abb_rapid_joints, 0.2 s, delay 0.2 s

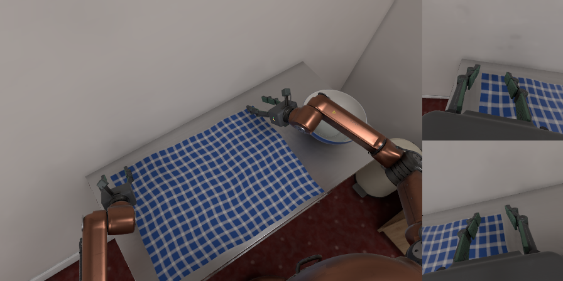R joints 34 53 -21 89 -141 47 25, 772 -353 75, 82 5 -57, 5 -100 0, 70. L joints 41 47 -27 85 -142 48 23, 800 267 72, 81 -12 -58, -15 -99 0, 70. Torso joints 365. Camera 269 210 1088, 40 -27 -88, -54 -84 1
T_ROB_R: MoveAbsJ [33.8,53.5,-20.7,88.6,-140.7,47.4,24.6], vmax, fine, tool0;
T_ROB_R: g_MoveTo 69.6;
T_ROB_L: MoveAbsJ [41.1,47.1,-26.5,84.6,-142.1,48.0,23.1], vmax, fine, tool0;
T_ROB_L: g_MoveTo 69.9;
Set_torso [365.4];

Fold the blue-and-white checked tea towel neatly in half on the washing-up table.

T_ROB_R: MoveAbsJ [34.1,52.1,-21.4,86.0,-141.3,45.6,23.8], vmax, fine, tool0;
T_ROB_L: MoveAbsJ [41.2,45.9,-27.0,82.5,-142.5,46.5,22.4], vmax, fine, tool0;
T_ROB_L: g_MoveTo 66.9;
